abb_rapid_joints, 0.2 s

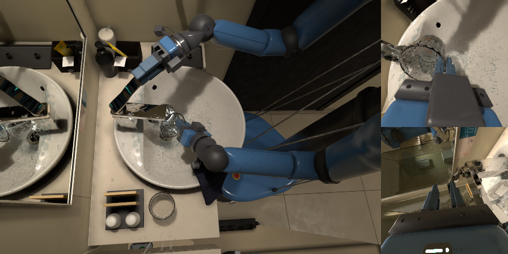R joints -23 11 101 47 -45 -134, 586 129 299, 56 81 -18, -10 -14 -98, 29. L joints 12 -18 110 46 -64 -102, 452 151 85, 60 -53 -61, -80 -34 -49, 7. Torso joints 757. Camera 402 435 909, 2 -32 -95, -96 -28 8
T_ROB_R: MoveAbsJ [-23.3,11.2,101.2,47.4,-45.4,-133.6], vmax, fine, tool0;
T_ROB_R: g_MoveTo 28.7;
T_ROB_L: MoveAbsJ [12.3,-17.6,110.2,45.7,-63.7,-102.4], vmax, fine, tool0;
T_ROB_L: g_MoveTo 7.4;
Set_torso [756.7];

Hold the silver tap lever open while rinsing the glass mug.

T_ROB_R: MoveAbsJ [-23.3,11.1,101.3,47.5,-45.3,-133.6], vmax, fine, tool0;
T_ROB_R: g_MoveTo 28.5;
T_ROB_L: MoveAbsJ [10.5,-18.3,112.2,44.5,-62.9,-89.8], vmax, fine, tool0;
T_ROB_L: g_MoveTo 0.0;
